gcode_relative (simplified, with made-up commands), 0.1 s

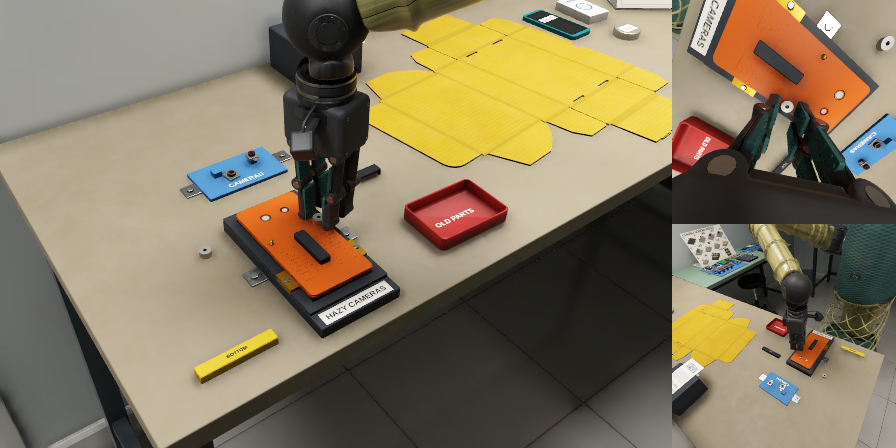R 754 35 48, 0 0 -100, 90 44 0, 21. Base. Camera 205 328 536, 67 -37 -64, -48 -88 1

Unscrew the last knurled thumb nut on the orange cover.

G91 G1 X-3.2 Y-0.5 Z0.2 A0.0 B0.0 C-11.4 S21.3
